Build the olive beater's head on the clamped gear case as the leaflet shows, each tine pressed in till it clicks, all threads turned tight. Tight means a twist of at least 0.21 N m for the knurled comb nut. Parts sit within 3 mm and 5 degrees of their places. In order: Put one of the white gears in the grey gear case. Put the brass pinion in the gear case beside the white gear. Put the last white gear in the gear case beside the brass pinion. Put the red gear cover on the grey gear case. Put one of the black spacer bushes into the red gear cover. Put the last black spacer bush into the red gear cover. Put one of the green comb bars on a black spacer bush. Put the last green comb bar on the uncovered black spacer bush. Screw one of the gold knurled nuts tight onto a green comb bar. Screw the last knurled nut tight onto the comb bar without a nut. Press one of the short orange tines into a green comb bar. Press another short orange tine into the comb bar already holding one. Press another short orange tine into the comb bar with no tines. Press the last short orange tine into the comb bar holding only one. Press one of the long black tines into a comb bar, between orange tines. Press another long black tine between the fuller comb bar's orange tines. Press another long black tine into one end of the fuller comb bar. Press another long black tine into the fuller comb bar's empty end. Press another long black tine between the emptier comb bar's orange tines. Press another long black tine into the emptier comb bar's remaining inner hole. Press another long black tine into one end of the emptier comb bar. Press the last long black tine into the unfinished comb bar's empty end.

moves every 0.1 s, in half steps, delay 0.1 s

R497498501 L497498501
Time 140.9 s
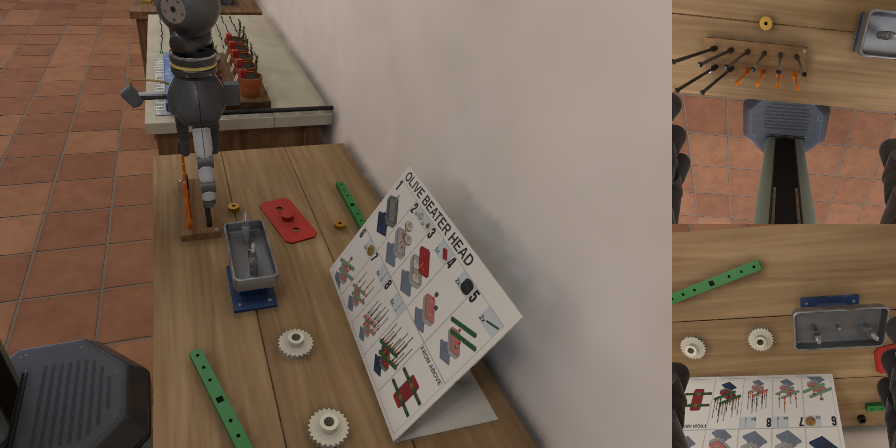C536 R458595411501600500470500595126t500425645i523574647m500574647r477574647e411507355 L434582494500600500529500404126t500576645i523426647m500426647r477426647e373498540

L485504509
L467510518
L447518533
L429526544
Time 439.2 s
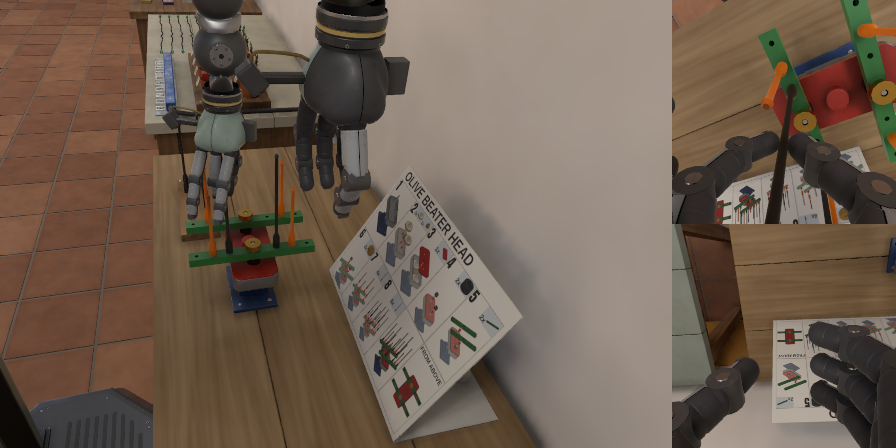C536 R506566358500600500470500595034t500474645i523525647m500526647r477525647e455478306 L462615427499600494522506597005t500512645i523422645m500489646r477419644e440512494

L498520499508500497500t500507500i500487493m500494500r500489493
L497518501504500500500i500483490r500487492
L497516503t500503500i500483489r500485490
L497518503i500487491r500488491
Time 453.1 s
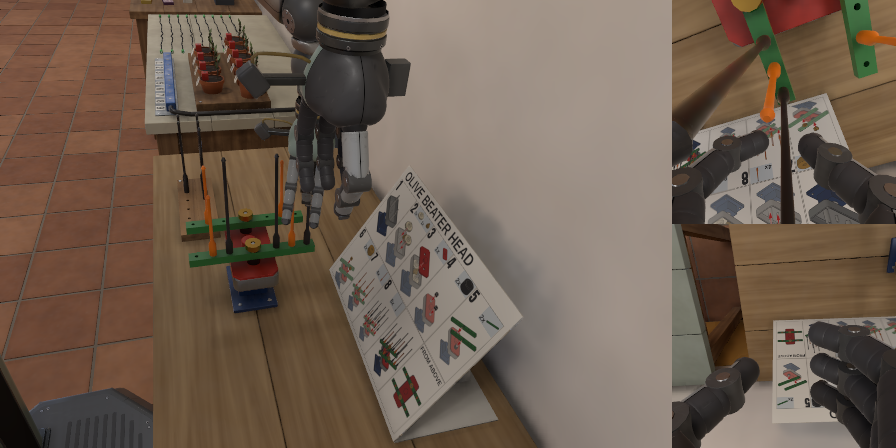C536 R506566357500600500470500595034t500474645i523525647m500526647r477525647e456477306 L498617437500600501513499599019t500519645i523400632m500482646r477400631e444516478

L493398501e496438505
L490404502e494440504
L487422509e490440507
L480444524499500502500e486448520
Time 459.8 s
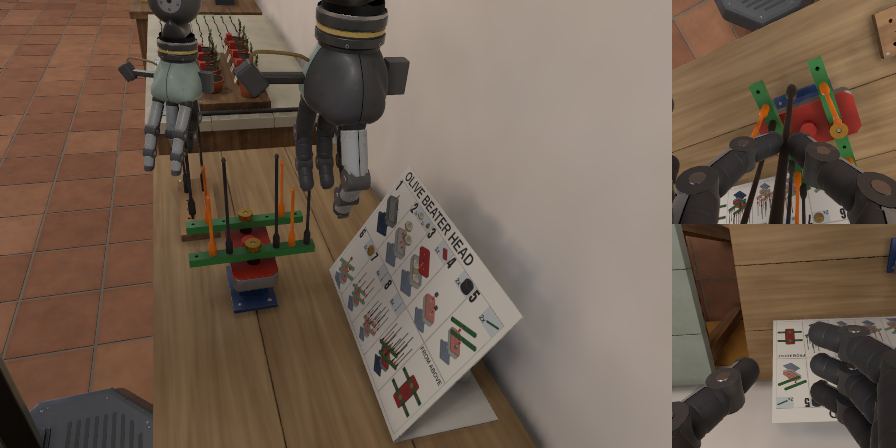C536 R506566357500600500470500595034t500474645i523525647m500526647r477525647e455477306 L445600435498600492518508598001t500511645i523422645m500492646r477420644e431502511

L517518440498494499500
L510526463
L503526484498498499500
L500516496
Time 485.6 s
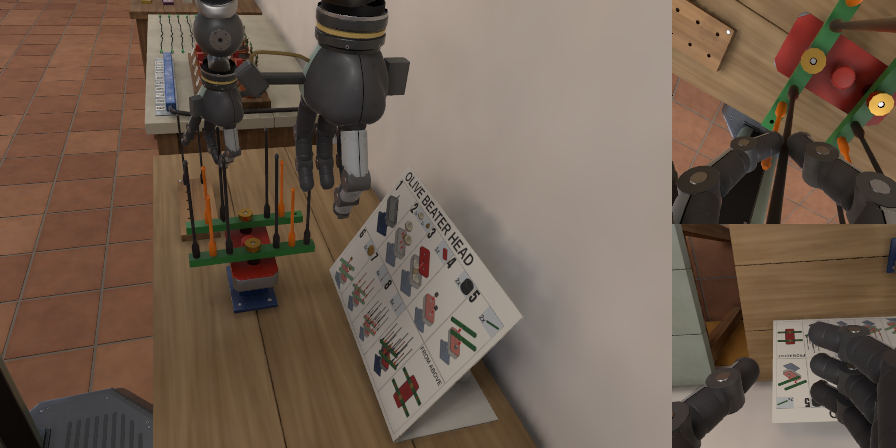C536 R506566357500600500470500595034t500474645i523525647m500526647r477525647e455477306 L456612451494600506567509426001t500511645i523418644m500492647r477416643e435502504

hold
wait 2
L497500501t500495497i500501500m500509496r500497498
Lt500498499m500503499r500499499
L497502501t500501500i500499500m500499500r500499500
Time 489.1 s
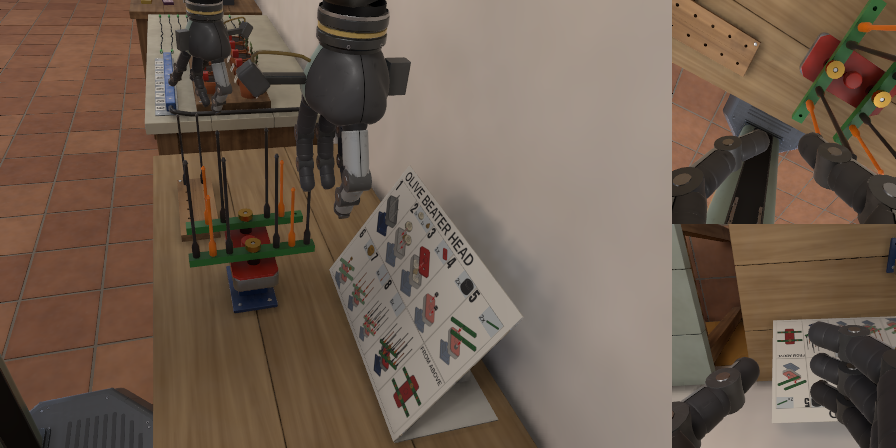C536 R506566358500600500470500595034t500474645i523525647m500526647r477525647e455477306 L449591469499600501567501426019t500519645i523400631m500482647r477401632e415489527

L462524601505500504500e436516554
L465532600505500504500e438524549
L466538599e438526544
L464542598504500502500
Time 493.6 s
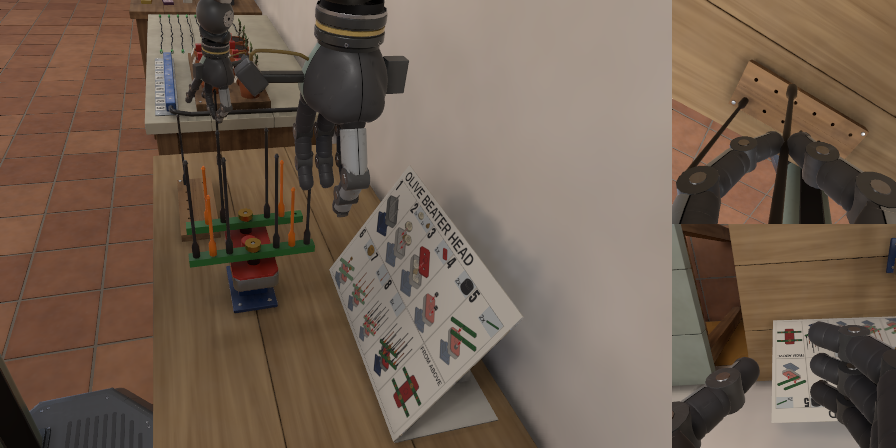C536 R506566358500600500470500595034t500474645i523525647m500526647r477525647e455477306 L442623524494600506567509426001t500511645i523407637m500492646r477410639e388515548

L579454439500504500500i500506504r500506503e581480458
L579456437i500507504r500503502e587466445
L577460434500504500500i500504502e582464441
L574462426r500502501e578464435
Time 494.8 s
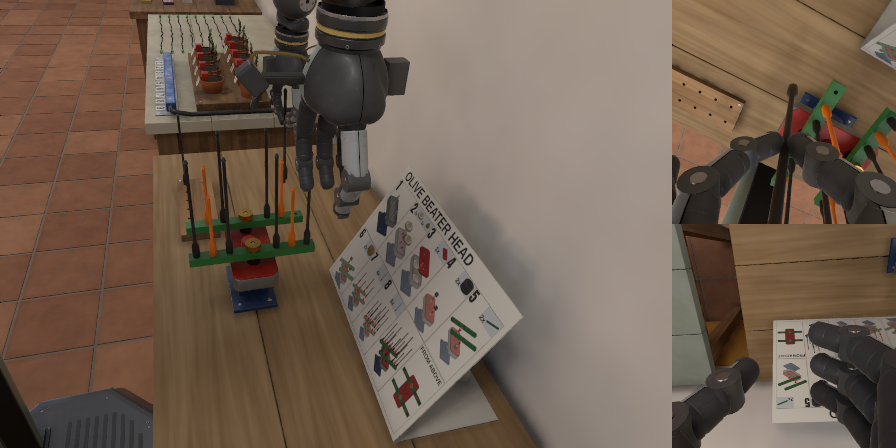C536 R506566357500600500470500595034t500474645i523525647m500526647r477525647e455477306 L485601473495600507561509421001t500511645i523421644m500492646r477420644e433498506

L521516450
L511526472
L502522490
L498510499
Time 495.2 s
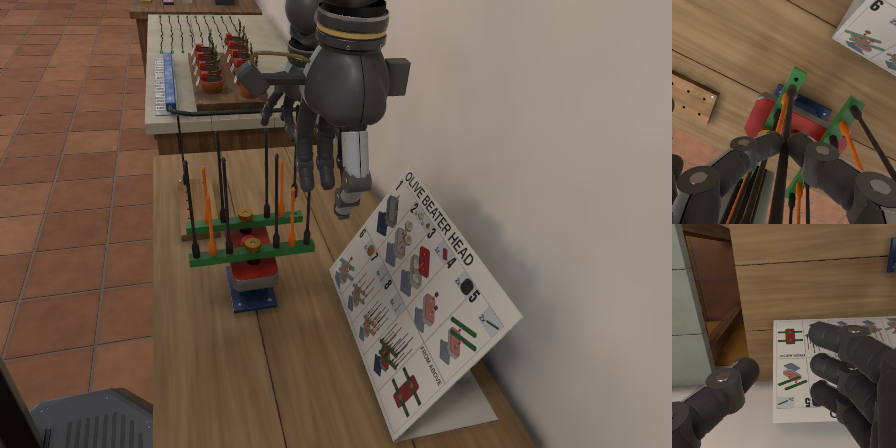C536 R506566357500600500470500595034t500474645i523525647m500526647r477525647e455477306 L491604460494600507561509421001t500511645i523422645m500492646r477422645e439502495

hold
hold
hold
hold
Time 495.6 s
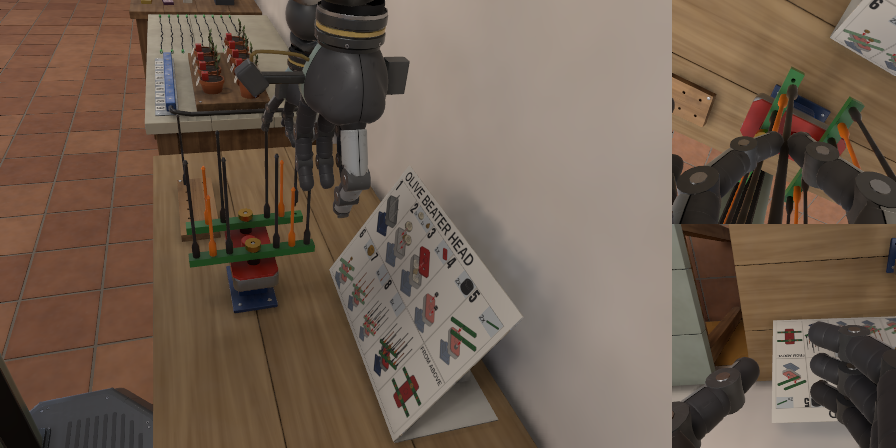C536 R506566358500600500470500595034t500474645i523525647m500526647r477525647e455477306 L491605460495600507561509421001t500511645i523422645m500492646r477422645e439503494

hold
L496498505
hold
hold
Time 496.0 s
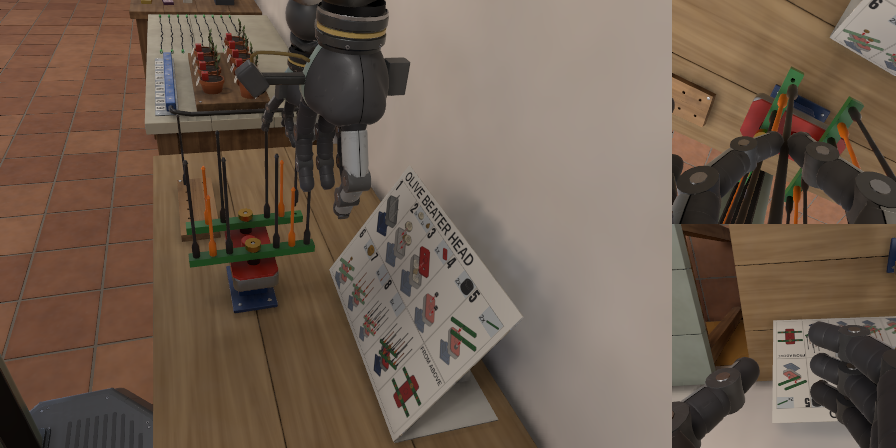C536 R506566357500600500470500595034t500474645i523525647m500526647r477525647e455477306 L491605460495600507561509421001t500511645i523422645m500492646r477422645e439503495

hold
hold
L497508503
L498518504
L498520504
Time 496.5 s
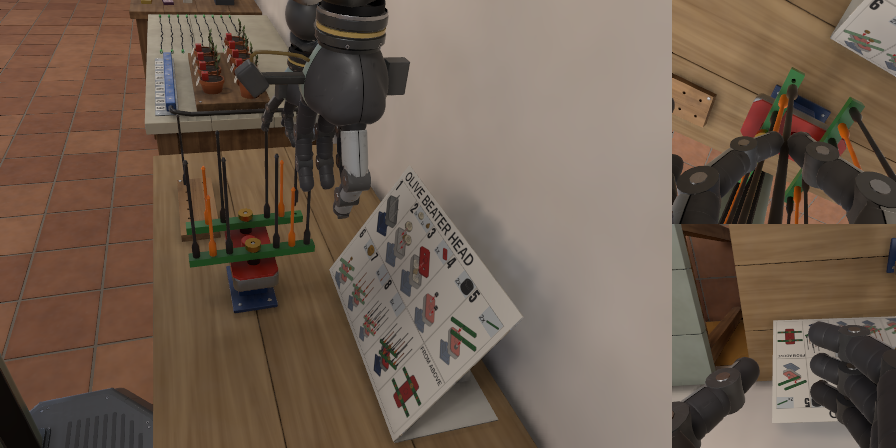C536 R506566357500600500470500595034t500474645i523525647m500526647r477525647e455477306 L491606460495600507561509421001t500511645i523422645m500492646r477422645e439503495

L498518504
L497514501
L497510501
L496510500
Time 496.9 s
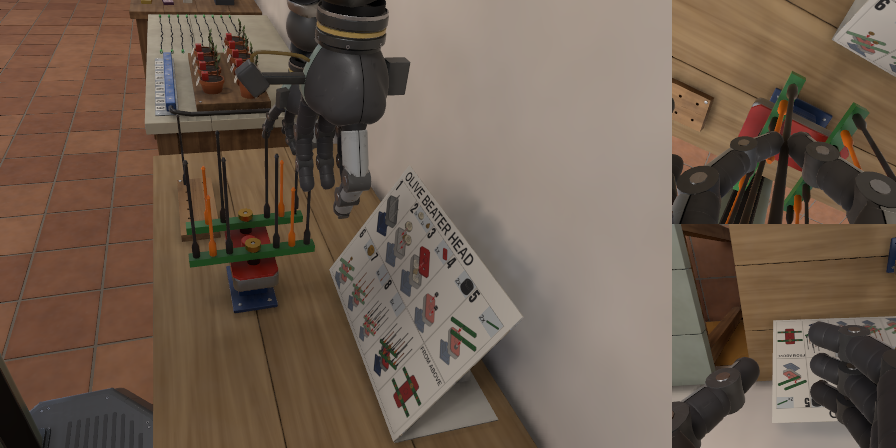C536 R506566357500600500470500595034t500474645i523525647m500526647r477525647e455477306 L491610461495600507561509421001t500511645i523422645m500492646r477422645e439506494

L496512500
hold
hold
L497498503
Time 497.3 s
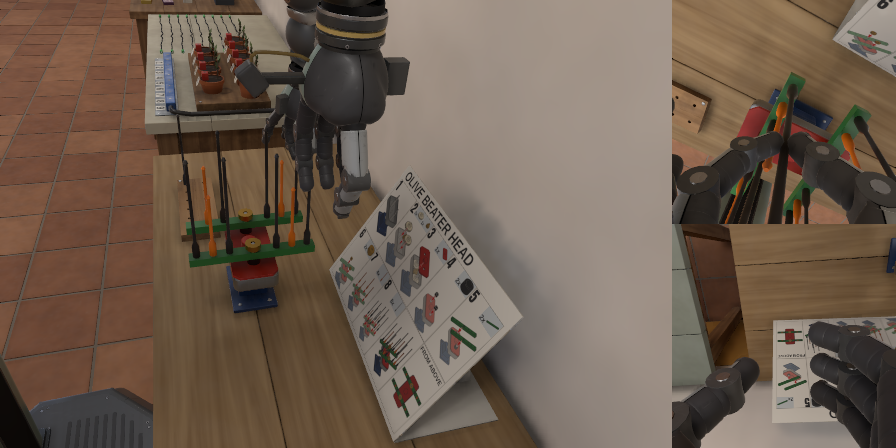C536 R506566357500600500470500595034t500474645i523525647m500526647r477525647e455477306 L491613461495600507561509421001t500511645i523422645m500492646r477422645e440508494

hold
Lt500494498m500509497
L497500501t500498499m500503499
Lt500501500m500499500
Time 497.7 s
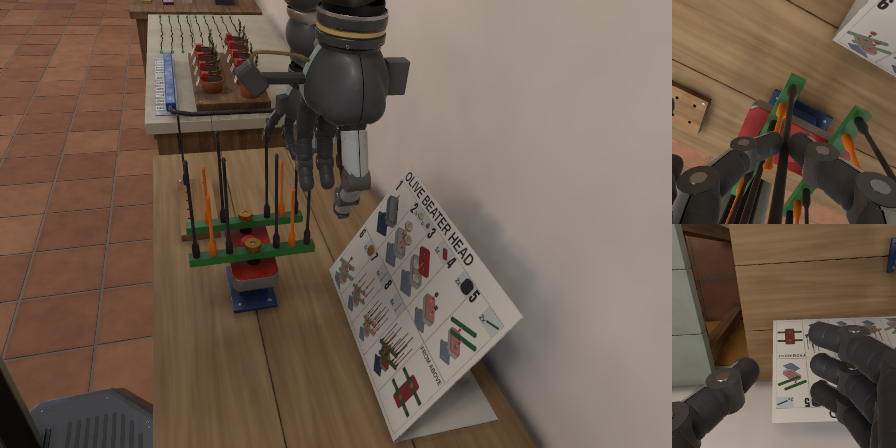C536 R506566357500600500470500595034t500474645i523525647m500526647r477525647e455477306 L491613461495600507561509421001t500511645i523422645m500492647r477422645e440508494

L496502500
L496504500t500501500
L497512503495500496500t500501500m500499500
L496520505490500493500t500503500m500497500
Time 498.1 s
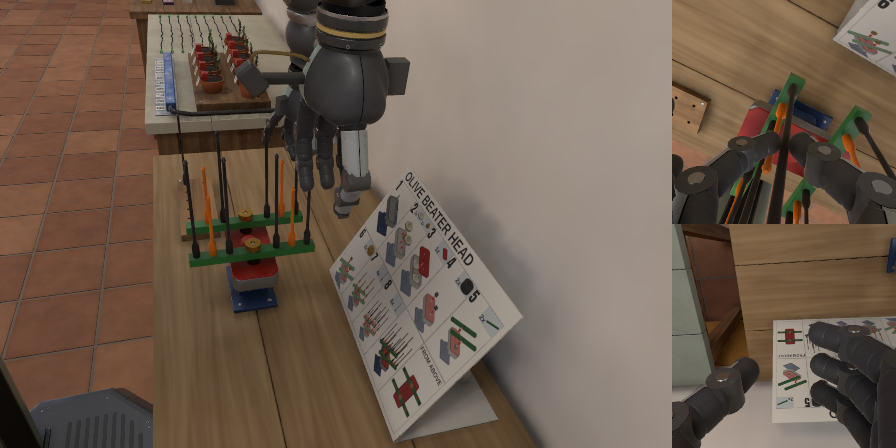C536 R506566357500600500470500595034t500474645i523525647m500526647r477525647e455477306 L491614461495600507561509421004t500513645i523422645m500491647r477422645e440508494

L494522504490500493500t500508499i500492496m500492499r500492496
L495520502492500494500t500507500i500486492m500493500r500484491
L495516502t500504500i500483489r500483490
L497516501i500484489r500485490
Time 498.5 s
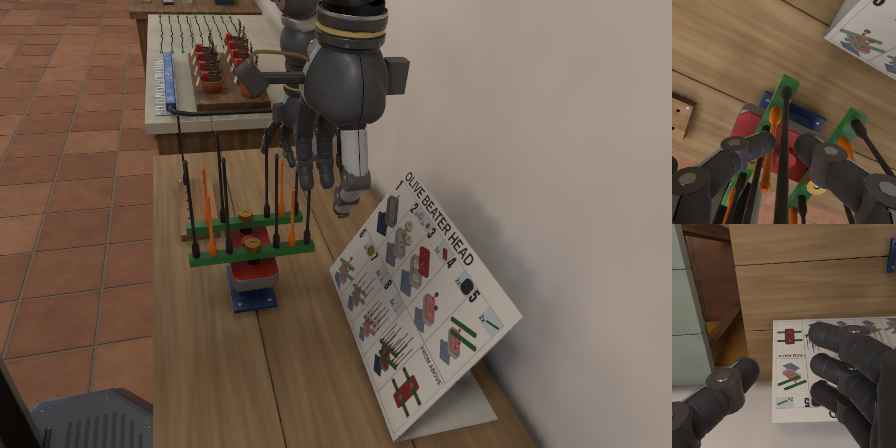C536 R506566358500600500470500595034t500474645i523525647m500526647r477525647e455477306 L491618461499600501561501421015t500518645i523416643m500485646r477416642e438511500

L497518501i500489492m500499500r500489492
L496520500i500493495r500493494
L495524502i500495496
L495526502r500499499
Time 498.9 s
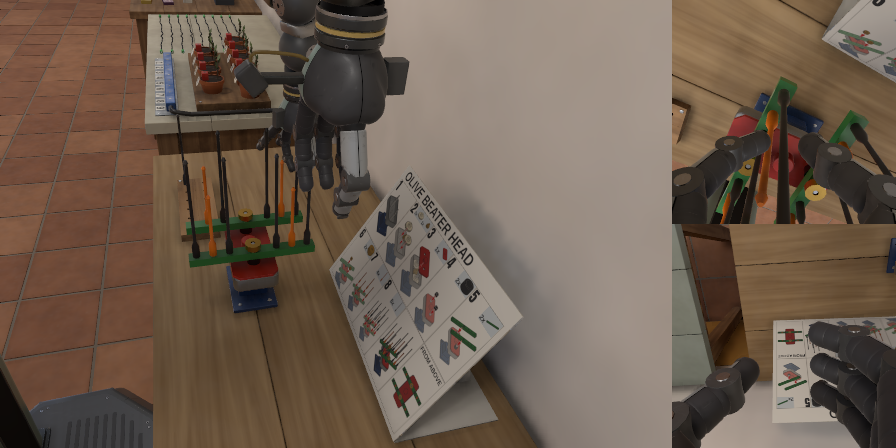C536 R506566357500600500470500595034t500474645i523525647m500526647r477525647e455477306 L491621461500600500561500421018t500519645i523401632m500483647r477399631e438513500

hold
Lr500498498
Lr500496496
hold
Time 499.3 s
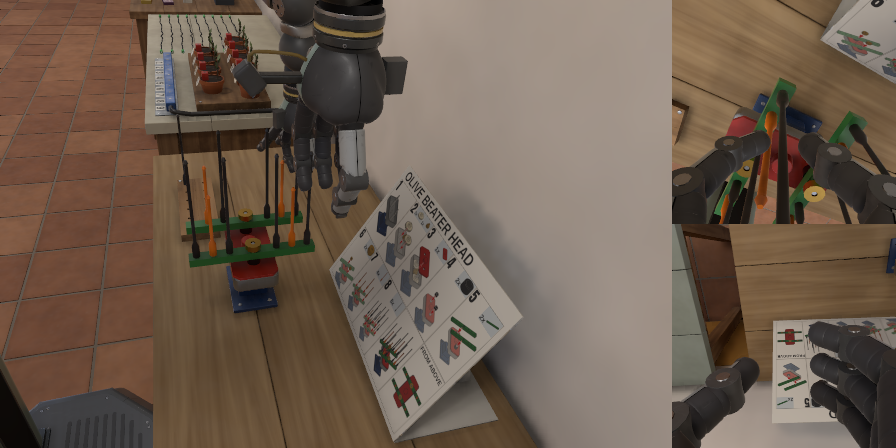C536 R505566357500600500470500595034t500474645i523525647m500526647r477525647e455477306 L491621461501600500562499421018t500519645i523398630m500483647r477400632e438513499

L492522503t500501500m500499500r500497498
L492502503
L492476503r500496496
L496438500r500498498
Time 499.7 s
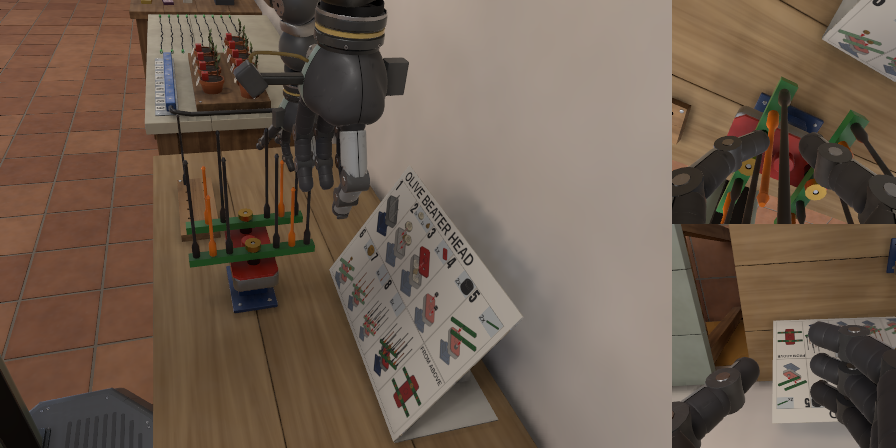C536 R506566357500600500470500595034t500474645i523525647m500526647r477525647e455477306 L491620461500600500561500421020t500520645i523398629m500482647r477399631e438513500

L496406500
L494398499
L493406501
L487426509
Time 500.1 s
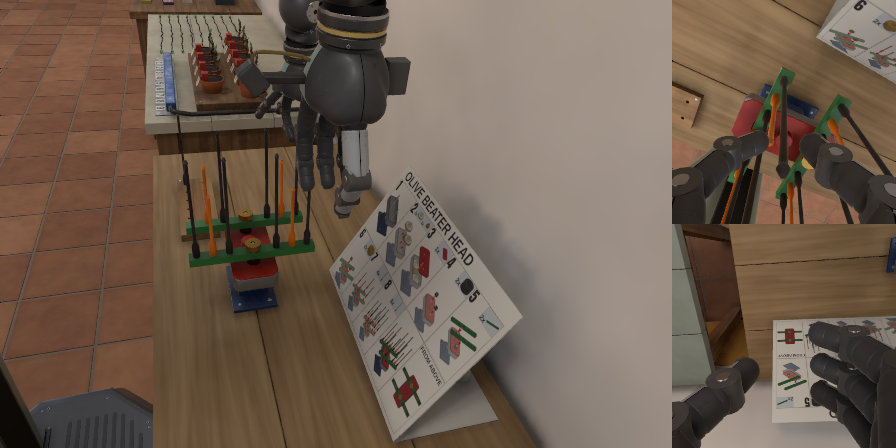C536 R506566357500600500470500595034t500474645i523525647m500526647r477525647e455477306 L491601461500600500561500421020t500520645i523398629m500482647r477398629e436502502

L479446521
L460468539
L441482556501496503500
L425496567501494503500e454490567
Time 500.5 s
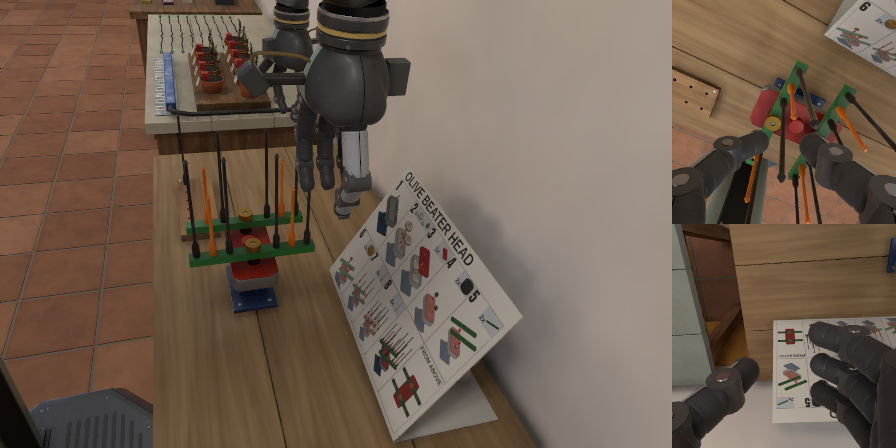C536 R506566357500600500470500595034t500474645i523525647m500526647r477525647e455477306 L485591467500600500562501421020t500520645i523398629m500482647r477398629e431495509

L419504571501494503500e446490570
L416510572501492503500e445502567
L419516571503492503500e445510563
L421522571503492503500e442512559
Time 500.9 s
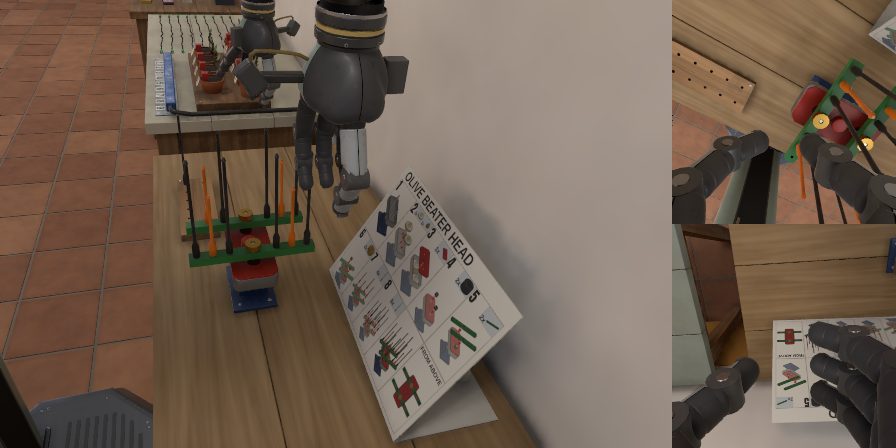C536 R506566358500600500470500595034t500474645i523525647m500526647r477525647e455477306 L468592482498600501566502425020t500520645i523398629m500482647r477398629e419493524

L423526572503490503500
L424528570503490503500
L423532568503490503500
L422532570504492502500
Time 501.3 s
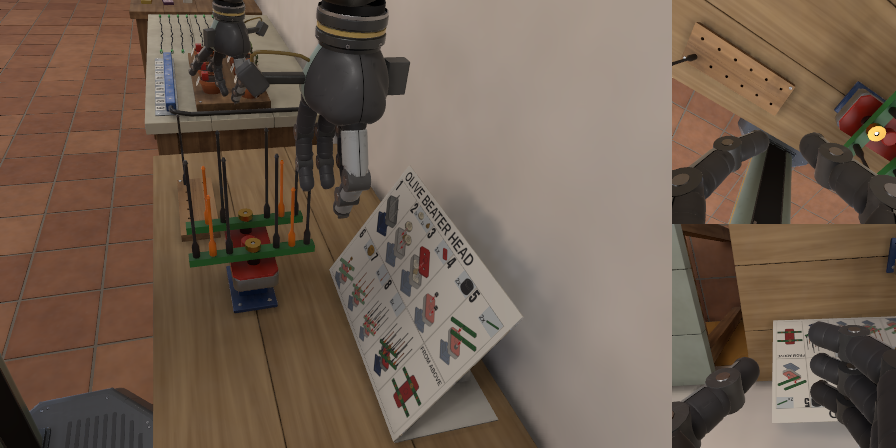C536 R506566358500600500470500595034t500474645i523525647m500526647r477525647e455477306 L452598498496600503571505430020t500520645i523398629m500482647r477398629e405496537

L424532569504492502500
L424534569503492503500
L425534567503494503500e426520532
L424534569e421520528
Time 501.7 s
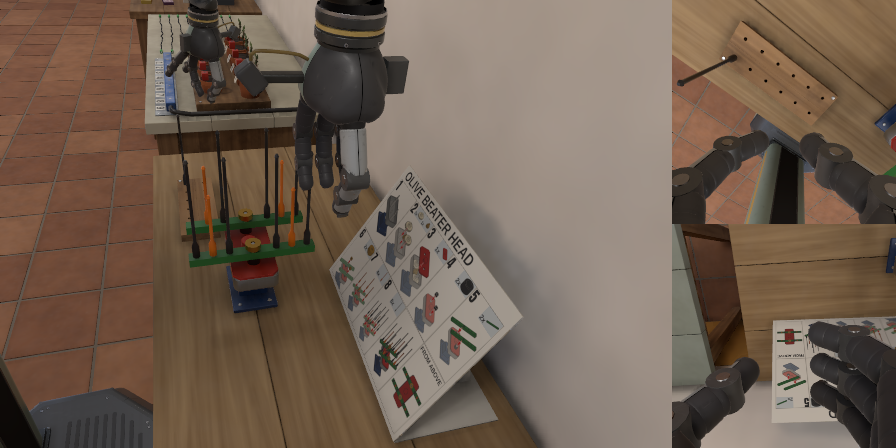C536 R506566358500600500470500595034t500474645i523525647m500526647r477525647e455477306 L435606513494600505575508434020t500520645i523398629m500482647r477398629e388502547

L424534569502498501500e417524523
L428538566e419530518
L434544558e421544514
L449550543e446542508
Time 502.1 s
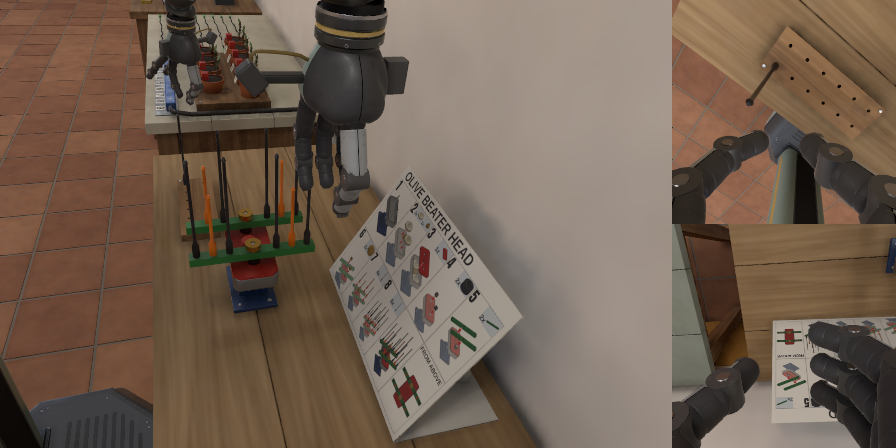C536 R506566358500600500470500595034t500474645i523525647m500526647r477525647e455477306 L420614528493600505576509435020t500520645i523398629m500482647r477398629e369507552

Re505500503 L468558527e477534503
L485572513e505534498
L496586505e526538496
L501582498
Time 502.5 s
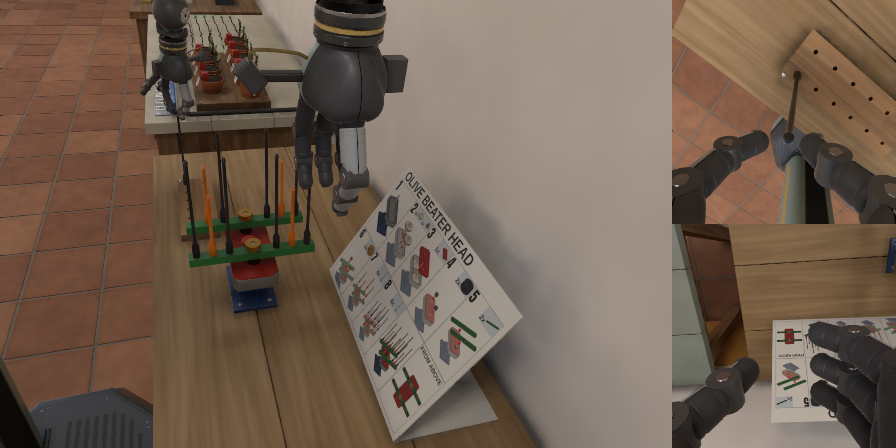C536 R506566358500600500470500595034t500474645i523525647m500526647r477525647e456478306 L414629533493600505576509435020t500520645i523398629m500482647r477398629e362516553

L499572497
L496552498
L496536498
L496518498
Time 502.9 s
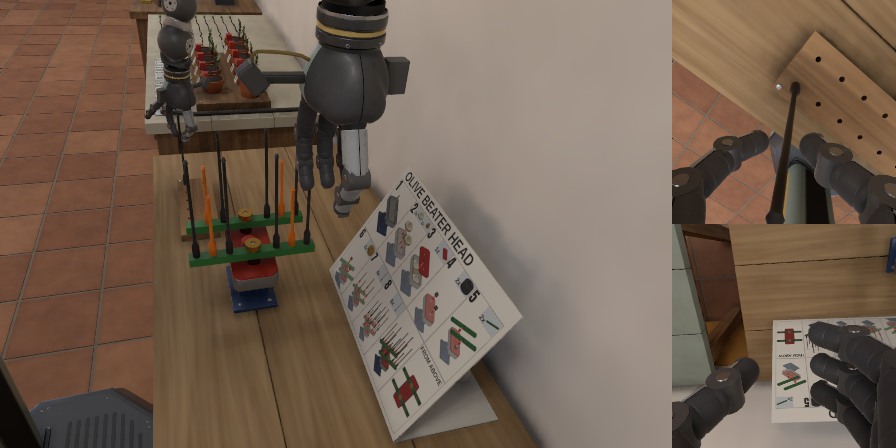C536 R506566358500600500470500595034t500474645i523525647m500526647r477525647e456477306 L414644533493600505576509435020t500520645i523398629m500482647r477398629e368522552

hold
hold
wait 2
L501498498
L502498496
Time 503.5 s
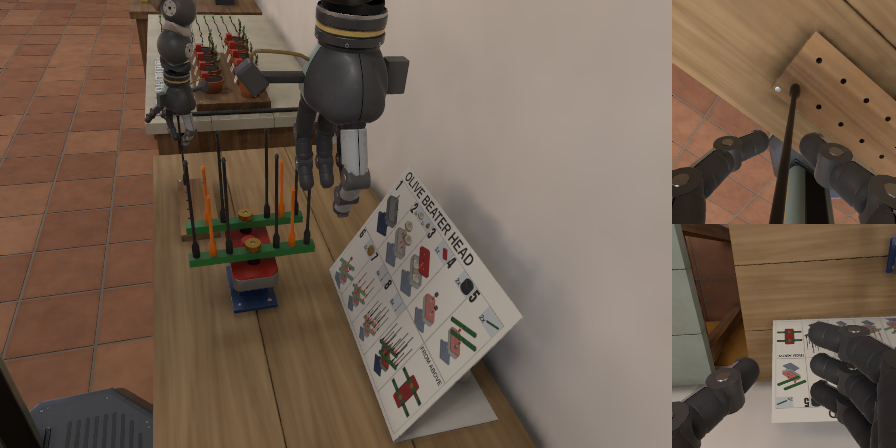C536 R506566358500600500470500595034t500474645i523525647m500526647r477525647e456477306 L414645533493600505576509435020t500520645i523398629m500482647r477398629e369523552

hold
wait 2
Lt500496500m500504500
L498498499t500495500m500505500
Lt500495500m500505500
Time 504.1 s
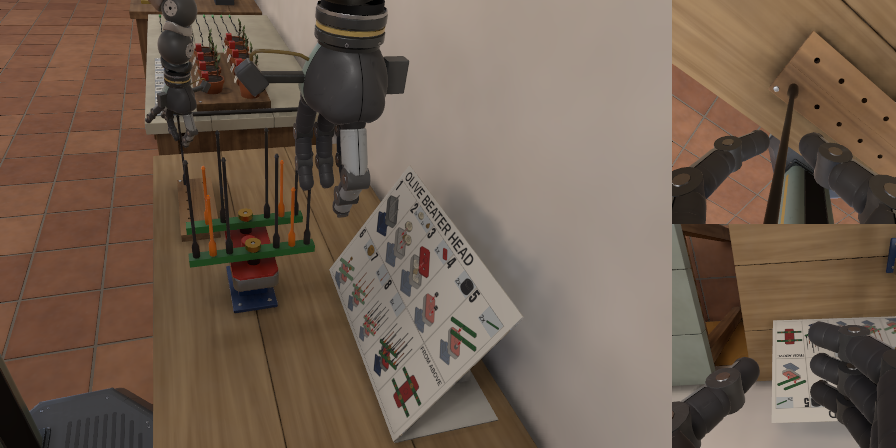C536 R506566358500600500470500595034t500474645i523525647m500526647r477525647e456477306 L415645533493600505576509435018t500519645i523398629m500483647r477398629e369524552

Lt500495500m500505500
Lt500495500m500505500
Lt500495500m500505500
Lt500495500m500505500
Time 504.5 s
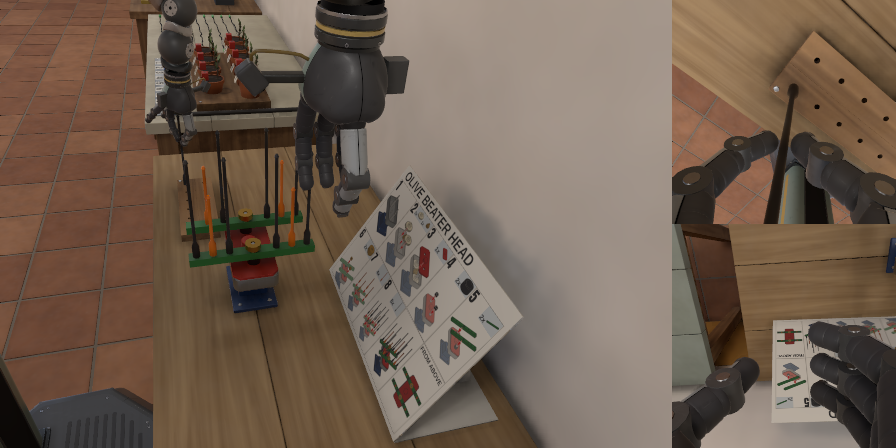C536 R506566358500600500470500595034t500474645i523525647m500526647r477525647e456477306 L415645533493600505576509435006t500513645i523398629m500489647r477398629e369523552

Lt500495500m500506500
L498498499t500497499m500505498
Lt500495497i500504503m500509495r500504504
Lt500493496i500506505m500512493r500506505
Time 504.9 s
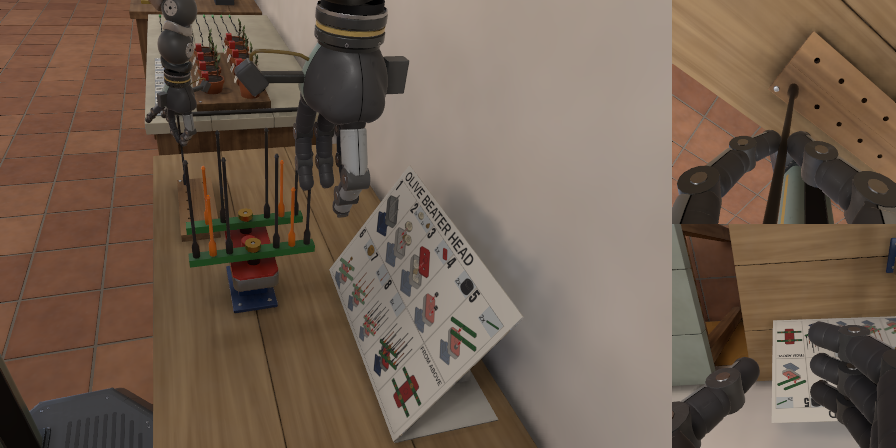C536 R506566358500600500470500595034t500474645i523525647m500526647r477525647e456477306 L415645533493600505576509435002t500511646i523398629m500491648r477398629e369523552

Li500506505r500506505
Lt500492497i500506505m500512495r500506505
Li500506505r500506505
Li500507505r500507505
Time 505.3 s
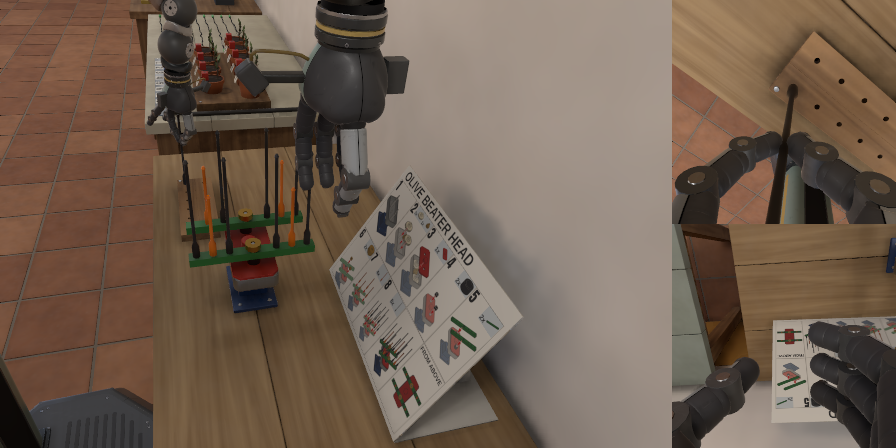C536 R506566358500600500470500595034t500474645i523525647m500526647r477525647e456477306 L415645533493600505576509435001t500511645i523405635m500492646r477404635e369523552

Li500507504
L498488499i500506504
L498472499i500507504r500504503
L502454492i500507504r500505503
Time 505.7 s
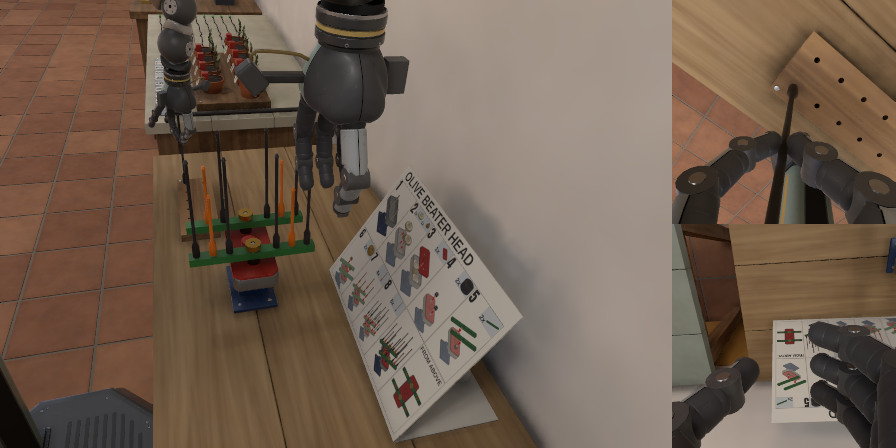C536 R506566358500600500470500595034t500474645i523525647m500526647r477525647e456477306 L415644533493600505576509435001t500510645i523412640m500492647r477411639e368523552

L506442477i500505503
L513434453i500504502r500501500
L520436428500502500500r500501500
L525442412r500502501e561482491
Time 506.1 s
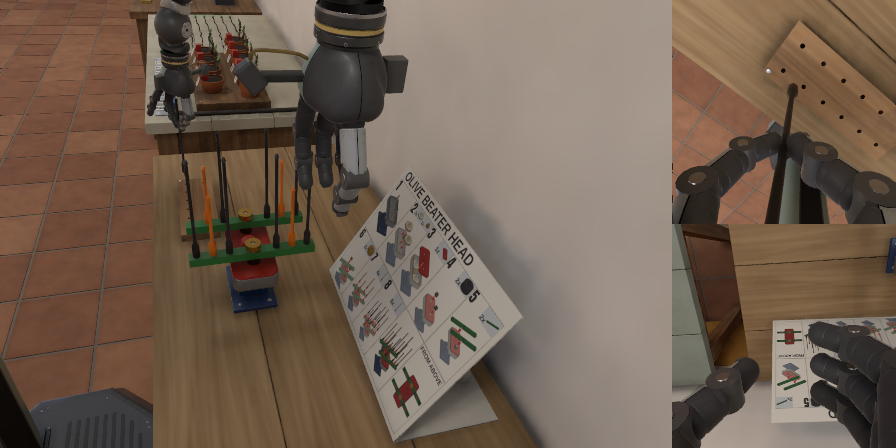C536 R506566358500600500470500595034t500474645i523525647m500526647r477525647e456477306 L417631526494600506576508435001t500510645i523418644m500492647r477415642e367520553

L528444405500504500500i500502500r500504502e575482486
L528444405500506500500e583484479
L526446404499506502500i500502501r500503501e590478476
L526448404499504502500r500503501e598460464
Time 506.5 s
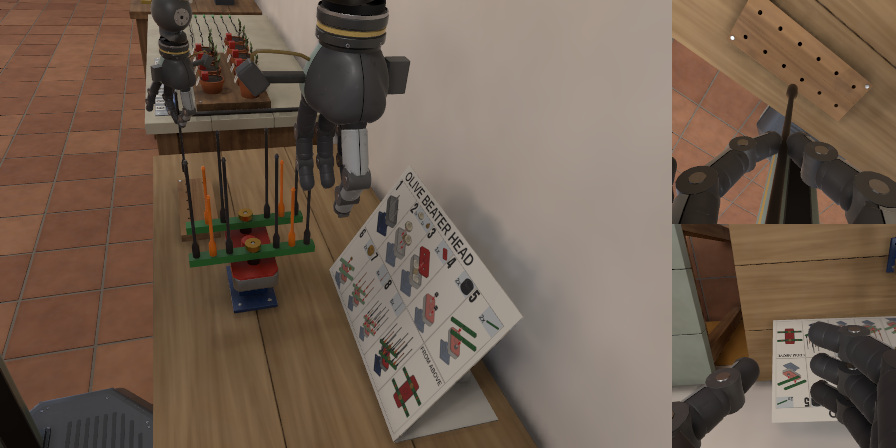C536 R506566358500600500470500595034t500474645i523525647m500526647r477525647e456477306 L423619505494600506573508433001t500510645i523421644m500492647r477418643e381516550

L526448406500504500500e601454452
L527448402500506500500r500503501e601446443
L527454402500506500500e595450438
L530460401500504500500e592450424
